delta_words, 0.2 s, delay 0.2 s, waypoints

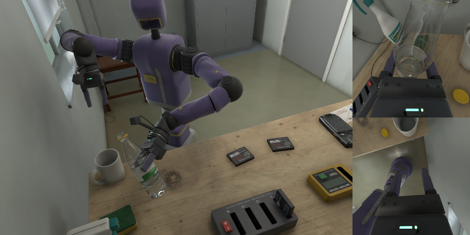R -307 423 657, 5 95 -31, -99 0 -16, 43. L -156 523 450, -49 23 -84, -62 58 52, 58. Camera 648, -6 61 79, 100 10 0

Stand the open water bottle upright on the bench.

R right 0 L right 27 away 6 tipaway 11 tipleft 13 close 10
